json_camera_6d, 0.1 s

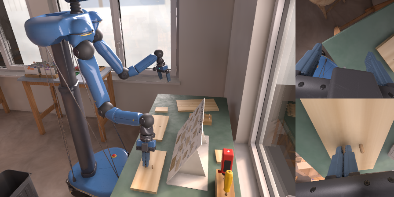R -10 336 1125, -3 100 7, 98 4 -20, 6. L 144 -166 1833, 26 84 47, 59 25 -77, 94. Base. Camera 1648, -6 -89 -46
{"right": {"position": [-0.010, 0.336, 1.125], "rotation": [0.199, -0.063, 0.978, 0.980, 0.039, -0.197], "gripper": 0.006}, "left": {"position": [0.144, -0.166, 1.833], "rotation": [0.764, -0.477, 0.435, 0.591, 0.246, -0.768], "gripper": 0.094}, "base": [0.000, 0.000, 0.000]}

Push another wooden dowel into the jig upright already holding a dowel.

{"right": {"position": [-0.010, 0.337, 1.126], "rotation": [0.192, -0.074, 0.979, 0.981, 0.033, -0.190], "gripper": 0.017}, "left": {"position": [0.145, -0.166, 1.833], "rotation": [0.764, -0.477, 0.435, 0.591, 0.246, -0.768], "gripper": 0.094}, "base": [0.000, 0.000, 0.000]}
